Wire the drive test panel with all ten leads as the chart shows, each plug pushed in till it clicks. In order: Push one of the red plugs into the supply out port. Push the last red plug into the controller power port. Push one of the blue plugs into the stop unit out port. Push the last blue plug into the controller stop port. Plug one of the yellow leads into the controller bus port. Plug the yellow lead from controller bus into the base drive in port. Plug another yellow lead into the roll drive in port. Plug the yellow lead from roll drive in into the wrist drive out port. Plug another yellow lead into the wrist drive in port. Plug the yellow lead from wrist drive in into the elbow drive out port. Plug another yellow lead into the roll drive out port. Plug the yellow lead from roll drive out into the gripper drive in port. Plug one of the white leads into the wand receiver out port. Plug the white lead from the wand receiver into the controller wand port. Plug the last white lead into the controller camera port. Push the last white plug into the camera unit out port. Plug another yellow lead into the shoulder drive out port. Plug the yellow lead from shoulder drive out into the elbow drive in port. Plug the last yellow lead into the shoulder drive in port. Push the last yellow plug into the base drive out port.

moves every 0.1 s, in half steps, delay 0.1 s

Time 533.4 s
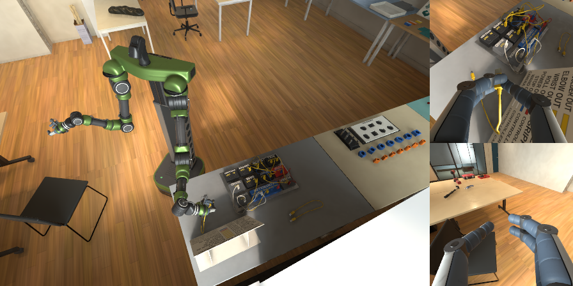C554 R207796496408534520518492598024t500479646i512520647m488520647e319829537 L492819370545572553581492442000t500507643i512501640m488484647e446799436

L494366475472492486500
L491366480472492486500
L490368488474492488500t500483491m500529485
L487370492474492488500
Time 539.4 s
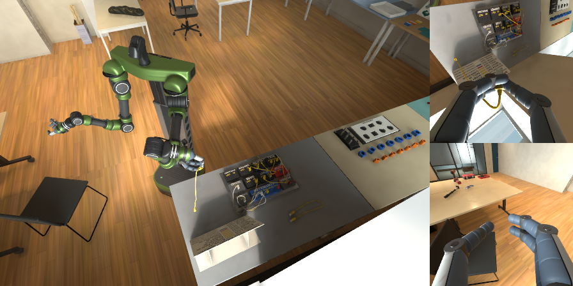C554 R206796496408534520518492598024t500479646i512520647m488520647e319829537 L480725379553585503585447497000t500509644i512503640m488485646e437764416

hold
hold
hold
hold
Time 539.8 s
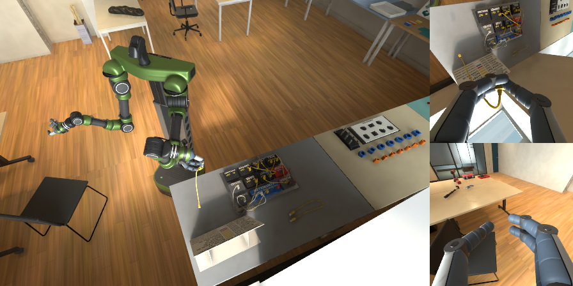C554 R206796496408534520518492598024t500479646i512520647m488520647e319829537 L480725379553585503585447497000t500509644i512503640m488485646e437764416

B498503500
B494508500
B489514499
B484520499
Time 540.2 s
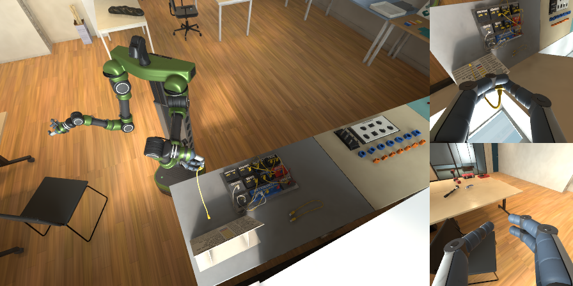C554 R208797497408535520518492598024t500479646i512520647m488520647e321829537 L481725379553585503585447497000t500509644i512503640m488485646e439764416

B479527499
B475532499
B472537499
B468541499
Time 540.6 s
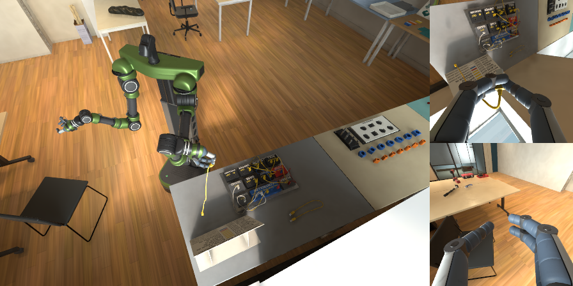C554 R223796502408534520519492598024t500479646i512520647m488520647e334829541 L496725384553585503585447497000t500509644i512503640m488485646e451764420

B465546498
B462550498
B460553498
B457555498
